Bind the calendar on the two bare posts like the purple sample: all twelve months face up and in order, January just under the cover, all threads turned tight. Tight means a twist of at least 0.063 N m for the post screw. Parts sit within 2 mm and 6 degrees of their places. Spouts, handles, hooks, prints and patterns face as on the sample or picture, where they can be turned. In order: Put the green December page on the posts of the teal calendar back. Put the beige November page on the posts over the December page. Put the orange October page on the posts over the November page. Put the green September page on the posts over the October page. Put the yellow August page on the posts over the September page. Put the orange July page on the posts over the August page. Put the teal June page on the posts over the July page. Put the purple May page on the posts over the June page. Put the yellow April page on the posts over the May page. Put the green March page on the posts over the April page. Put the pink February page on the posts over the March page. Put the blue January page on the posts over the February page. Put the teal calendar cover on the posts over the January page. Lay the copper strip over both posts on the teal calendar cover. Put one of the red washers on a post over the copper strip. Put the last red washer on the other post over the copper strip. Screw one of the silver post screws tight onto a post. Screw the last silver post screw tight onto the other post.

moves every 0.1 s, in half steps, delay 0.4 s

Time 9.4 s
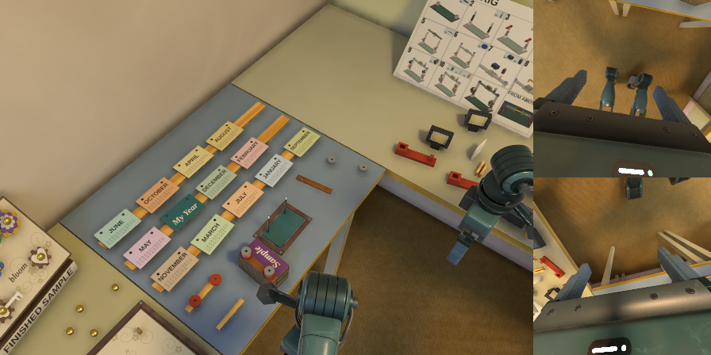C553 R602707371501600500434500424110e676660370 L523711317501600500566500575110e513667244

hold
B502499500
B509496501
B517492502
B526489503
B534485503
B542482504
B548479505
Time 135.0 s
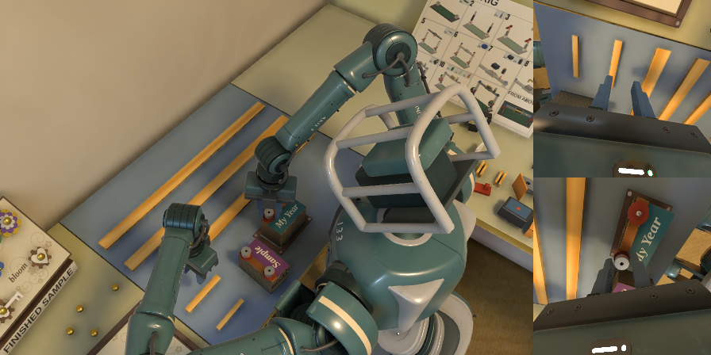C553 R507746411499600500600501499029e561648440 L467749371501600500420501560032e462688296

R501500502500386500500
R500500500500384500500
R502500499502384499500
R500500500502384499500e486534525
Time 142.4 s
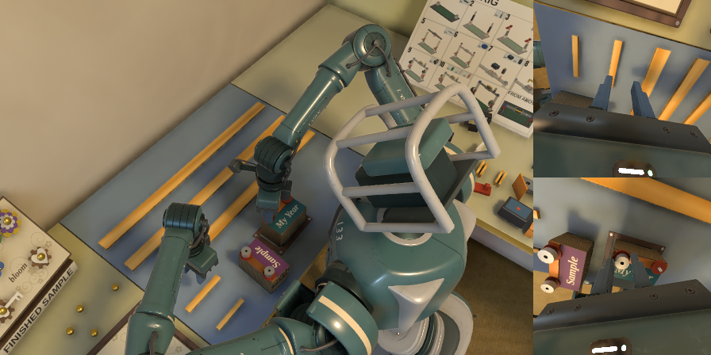C553 R507746411500600500504500600028e555664461 L467748371501600500420501560032e462687296

R498500501500384500500
R498502501502384499500
R500502500502384499500e490528510
R500500500500382500500
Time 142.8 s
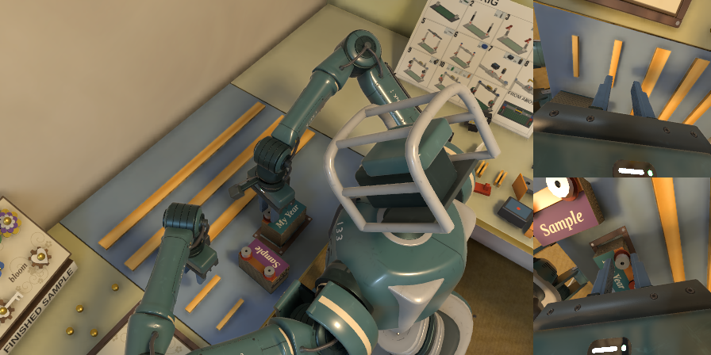C553 R507746411501600500426500568028e552672467 L467748371501600500420501560032e462688296

R500500500500382500500
R499500498502384499500
R499500498502384499500e491524504
R499500498502382499500
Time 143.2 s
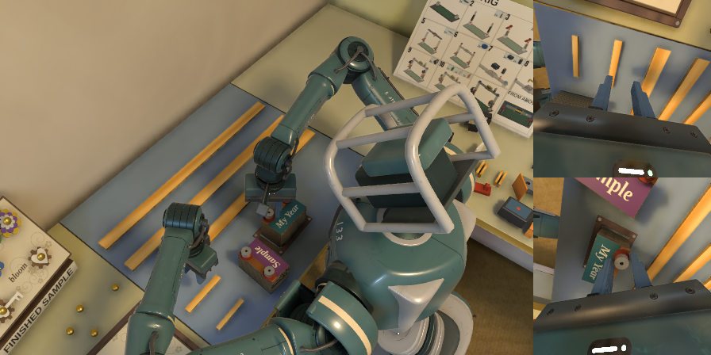C553 R507746411500600501401500487028e550679470 L467748371501600500420501560032e462688296

R500500500502384499500
R500500500500384500500
R502500499500382500500e496522505
R502500499502390499500
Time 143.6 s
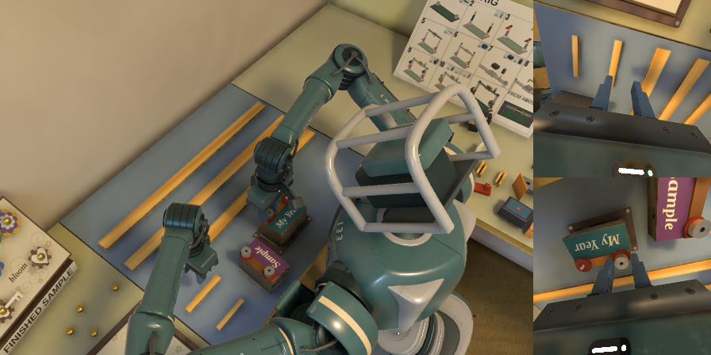C553 R507746411500600501446501416028e548686473 L467748371501600500420501560032e462688296

R499500498502432499500
R500500500500474500500
R500500500
hold
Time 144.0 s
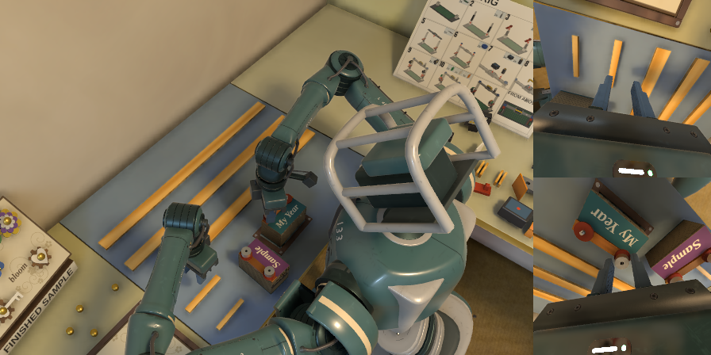C553 R507746411499600500529501404028e547692474 L467748371501600500420501560032e462688296

R500500500500502500489
R500500500500506500500
R500500500500518500500
R500500500500556500493
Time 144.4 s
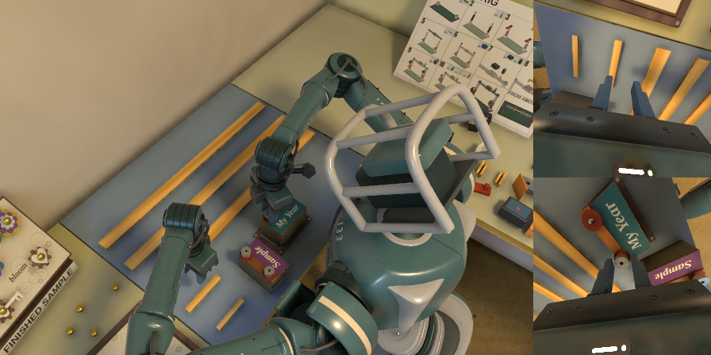C553 R507746411499600500548500412028e547693474 L467748371501600500420501560032e462688296

R498500501500594500500e505478496
R498500501500612500500
R500500500498618501500
R501500502498618501500e508472494
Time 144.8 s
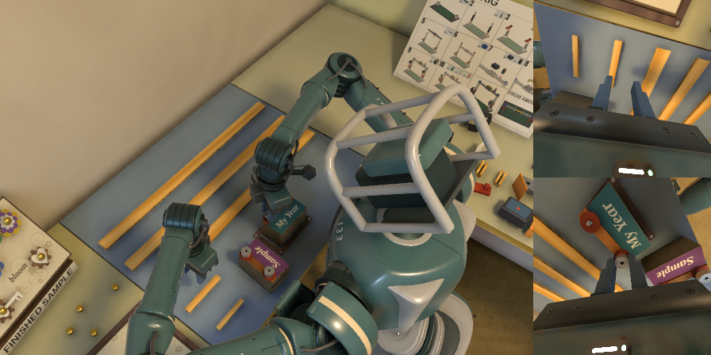C553 R507746411499600500538500407022e547693474 L467748371501600500420501560032e462688296

R501500502498618501500
R500502500498618501500
R500502500498616501500e507470490
R500500500498618501500
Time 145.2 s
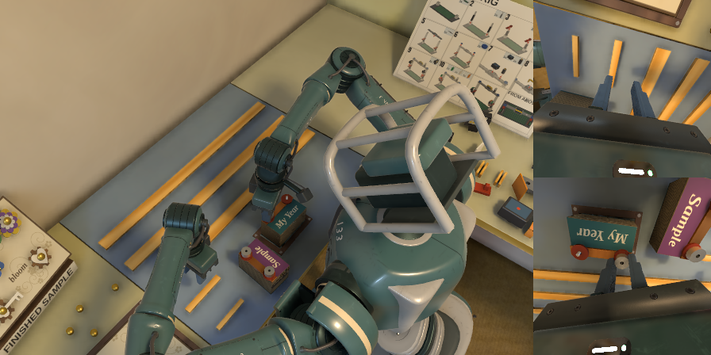C553 R507746411500600501457501410022e548688473 L467748371501600500420501560032e462688296

R500502500498616501500
R500502500498616501500e512468486
R500502500498618501500
R500502500501618502500
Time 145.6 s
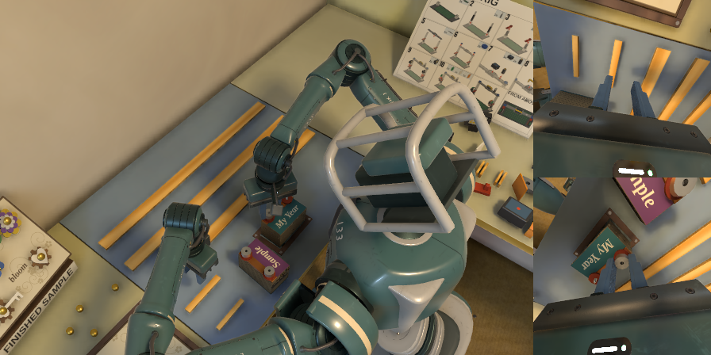C553 R507746411501600501403501475022e549682471 L467748371501600500420501560032e462687296

R500502500501618502500e510462480
R500502500500618500500
R500502500500618500500
R500502500501616502500e514458469
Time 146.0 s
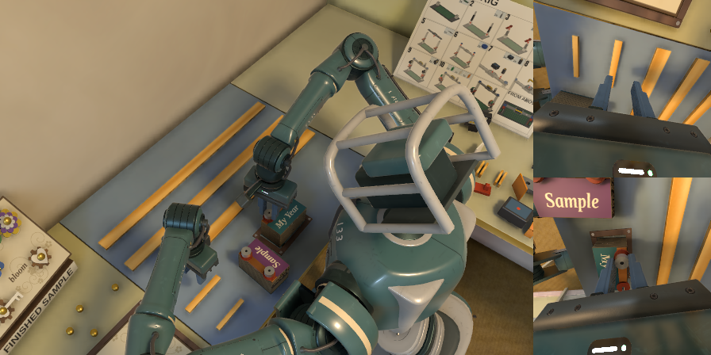C553 R507746411501600500418501558022e552675469 L467748371501600500420501560032e462688296

R500502500501618502500
R500502500500616500500
R500502500500616500500
R498502501501618502500e514456452
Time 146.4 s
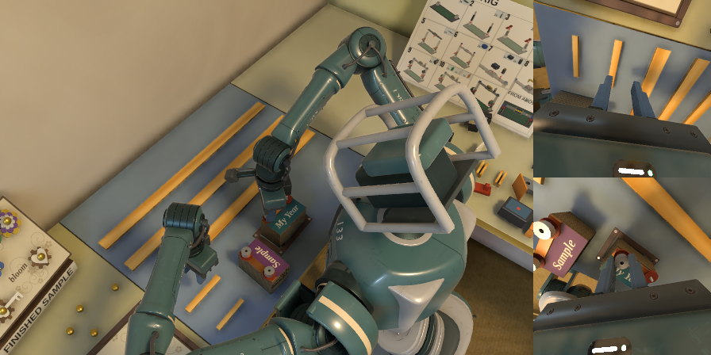C553 R507746411501600499492501600022e554668464 L467748371501600500420501560032e462687296

R498502501501618502500
R498502501500616500500
R498502501498614501500
R498502501500616503500
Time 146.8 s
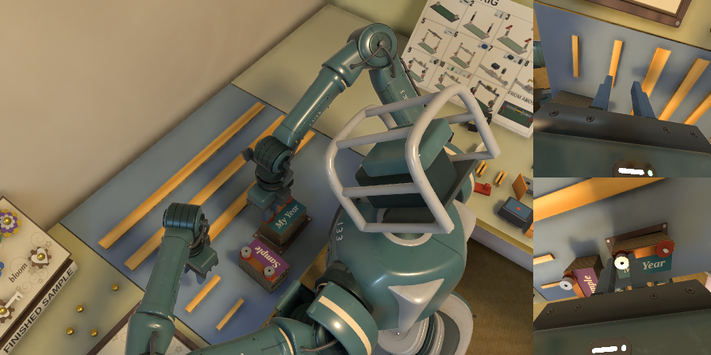C553 R507746411500600499571500570021e557659457 L467748371501600500420501560032e462688296

R498502501501610502500
R498502501501570502500
R498502501501524502500
hold
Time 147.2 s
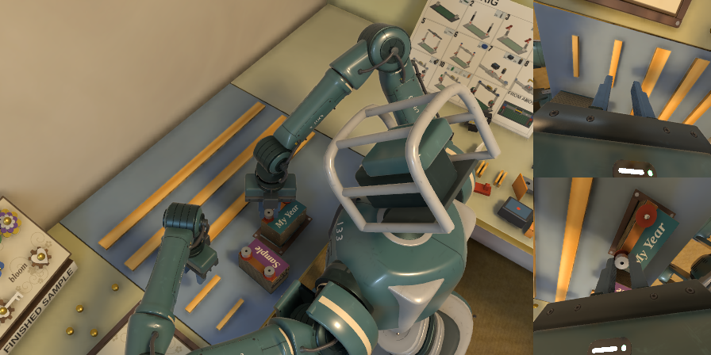C553 R507746410500600499600500491021e559651446 L467748371501600500420501560032e462688296

hold
R501500502500492500510
R501500502500480500507
R500500500500442500500
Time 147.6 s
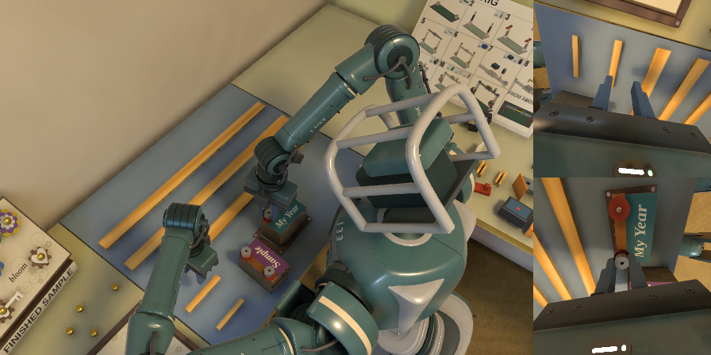C553 R507746410500600500587500451021e561647438 L467748371501600500420501560032e462688296

R500500497500404500500
R500500500500384500500
R500500500500384500500
R502500499500382500500
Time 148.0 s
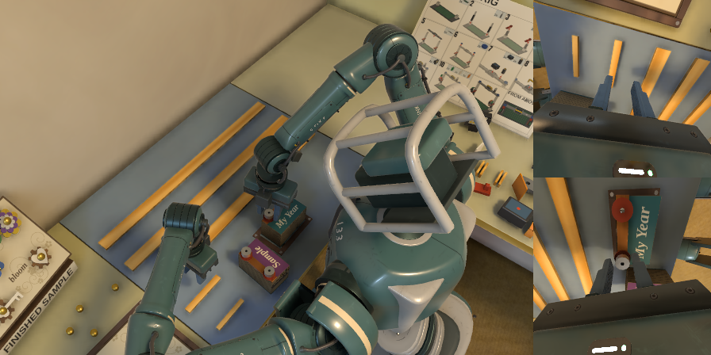C553 R507746411500600500592500461031e561648439 L467748371501600500420501560032e462688296

R500500500500384500500
R500500500500384500500e487536540
R500500500500382500500
R500500500502382499500
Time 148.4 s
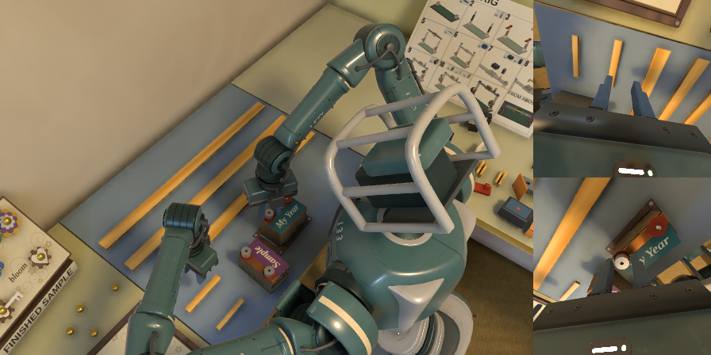C553 R507746411500600499590500543028e558654451 L467748371501600500420501560032e462688296

R500502500502382499500
R500500500500382500500
R501500502500382500500e491534524
R501500502500382500500
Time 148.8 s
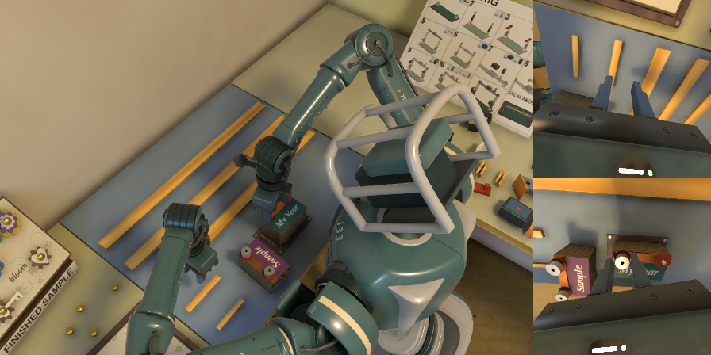C553 R507746411500600499525501597028e556662460 L467748371501600500420501560032e462688296

R500500500502384499500
R498500501502384499500
R497500500500382500500e490532513
R500500500500384500500
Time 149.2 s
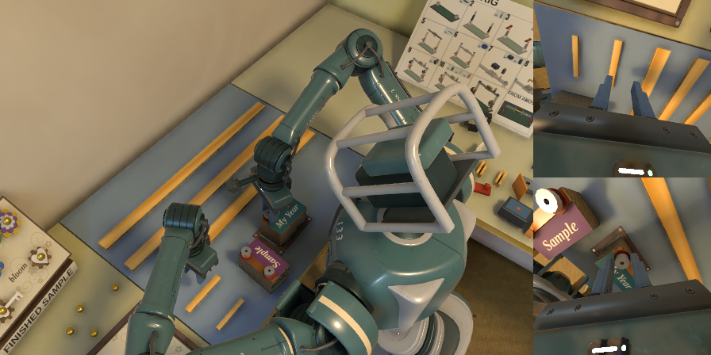C553 R507746411501600500441500581028e553671466 L467748371501600500420501560032e462687296

R500500500502382499500
R500502500502380499500
R499502498500384500500e493526508
R499500498500382500500
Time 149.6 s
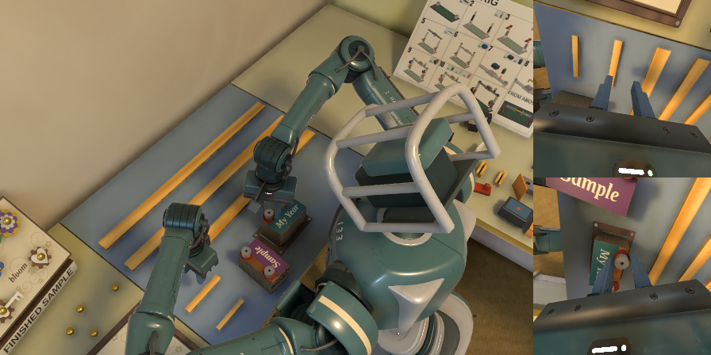C553 R507746411500600500400500508028e550678470 L467748371501600500420501560032e462687296

R500498500502384499500
R500500500502384499500
R500500500502382499500e494522505
R499500498500382500500
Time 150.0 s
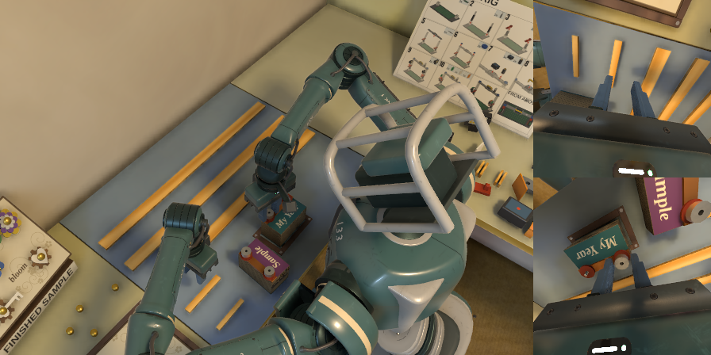C553 R507746411500600500431500428028e549685473 L467748371501600500420501560032e462688296

R500500497500392500500
R502502499500430500500
hold
R500500500500496500500
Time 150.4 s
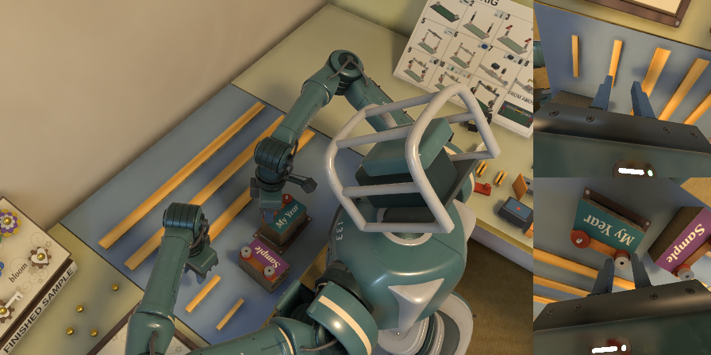C553 R507746411500600501511501401028e547691474 L467748371501600500420501560032e462687296

hold
hold
R500500500500506500489
R500500500500520500500
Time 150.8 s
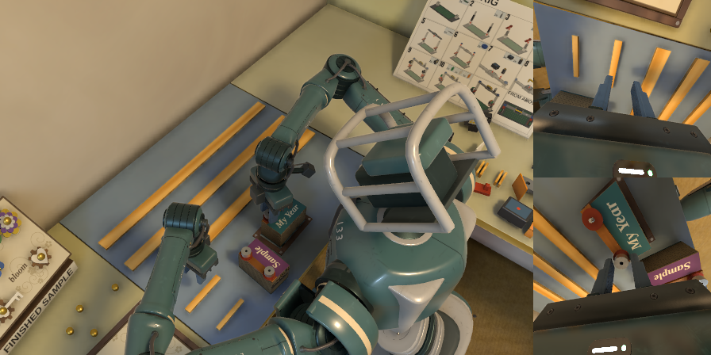C553 R507746411499600500551500414028e546694475 L467748371501600500420501560032e462687296

R500500500500558500500e504480495
R500500500500596500500
R498500501500614500500
R498500501500618500493
